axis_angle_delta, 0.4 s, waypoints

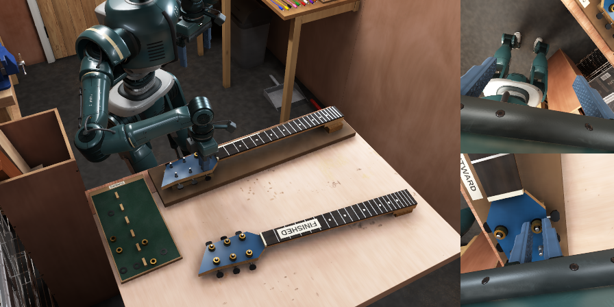R 456 -259 1034, 0 0 -100, 88 -48 0, 15. L 284 -52 1245, 0 0 -100, 0 -100 0, 110. Base. Camera 1034 -986 2036, -38 58 -72, 83 56 0

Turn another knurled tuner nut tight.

right position: 0.0 0.0 0.0; rotation: 0.00 0.00 1.00 44.3; gripper: 3.0
left position: 0.0 0.0 0.0
base: 0.0 0.0 0.0
